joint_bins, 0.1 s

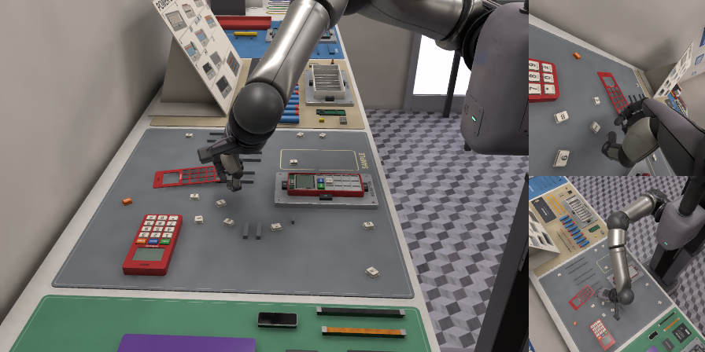R joints 112 -6 54 76 95 87 -47, 522 49 37, -1 -2 -100, 52 -86 1, 6, tips 14 26 90, 15 53 92, 6 36 62, -8 34 55. Torso joints 726. Base. Camera 417 764 473, 5 -86 -50, -100 -6 -1

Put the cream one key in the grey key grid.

127 127 127 127 127 127 129 18 128 128 128 128 128 128 128 128 128 128 128 128 128 128 128 128
